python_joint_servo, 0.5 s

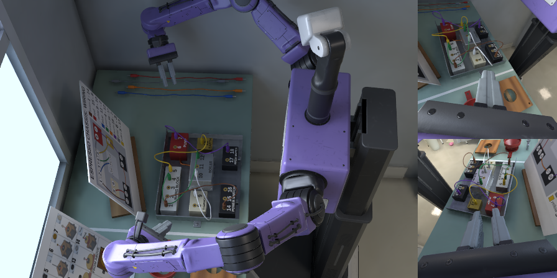R joints 127 32 19 71 42 -107 90, 523 -237 223, -35 70 -62, 89 46 1, 19. L joints 148 43 1 93 38 -104 84, 427 291 238, -35 -74 -57, -91 42 0, 0. Torso joints 702. Base. Camera 164 906 1624, 11 -55 -83, -99 -15 -3
right.servo_j([2.210, 0.561, 0.329, 1.235, 0.737, -1.873, 1.566])
right.gripper.move(0.019)
left.servo_j([2.588, 0.754, 0.024, 1.625, 0.656, -1.824, 1.471])
left.gripper.move(0.000)
torso.move(0.702)
base.move(0.000, 0.000, 0.000)

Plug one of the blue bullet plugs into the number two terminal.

right.servo_j([1.991, 0.511, 0.382, 1.050, 0.727, -2.363, 1.420])
